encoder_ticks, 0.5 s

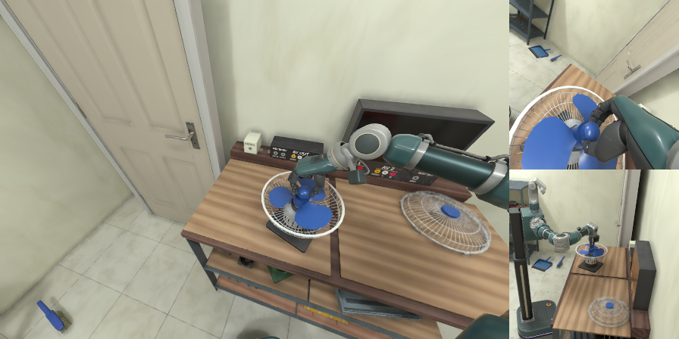R joints 115 77 -113 117 110 -54 -25, 454 -211 197, 0 0 -100, 51 86 0, 28, tips 15 23 125, 24 66 125, 6 66 125, -10 43 56, -22 42 51. Torso joints 715. Base. Camera 135 -17 594, 74 -10 -67, -14 -99 0
3355,2919,762,3381,3299,1430,1761,28,15,23,125,24,66,125,6,66,125,-10,43,56,-22,42,51,715,0,0,2048

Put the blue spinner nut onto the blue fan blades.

3352,2927,758,3399,3256,1450,1823,12,16,39,121,23,58,123,6,60,123,-10,43,56,-21,42,51,715,0,0,2048
